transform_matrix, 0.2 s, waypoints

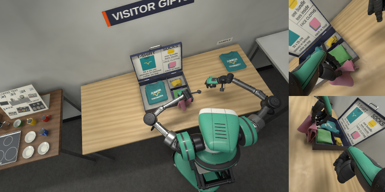R 527 -167 946, 6 7 -100, 62 78 9, 0, tips 21 44 80, 17 48 124, 6 43 74, -10 40 66, -22 39 60. L 478 60 944, -19 1 -98, -98 6 19, 8, tips 16 -32 126, 21 -55 126, 4 -56 125, -13 -49 122, -28 -50 109. Base. Camera -128 337 2270, 48 4 -87, -21 -97 -16
right matrix: -0.782 0.621 0.057 0.527 0.624 0.778 0.072 -0.167 0.000 0.092 -0.996 0.946; gripper: 0.000; thumb: 0.021 0.044 0.080; index: 0.017 0.048 0.124; middle: 0.006 0.043 0.074; ring: -0.010 0.040 0.066; little: -0.022 0.039 0.060
left matrix: -0.056 -0.980 -0.190 0.478 -0.998 0.055 0.008 0.060 0.002 0.190 -0.982 0.944; gripper: 0.008; thumb: 0.016 -0.032 0.126; index: 0.021 -0.055 0.126; middle: 0.004 -0.056 0.125; ring: -0.013 -0.049 0.122; little: -0.028 -0.050 0.109
base: 0.000 0.000 0.000

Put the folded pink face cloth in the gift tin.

right thumb: 0.022 0.044 0.080; index: 0.017 0.047 0.125
left matrix: -0.056 -0.975 -0.217 0.488 -0.998 0.056 0.004 0.060 0.008 0.217 -0.976 0.940; gripper: 0.000; thumb: 0.015 -0.037 0.124; index: 0.021 -0.053 0.125; middle: 0.004 -0.055 0.125
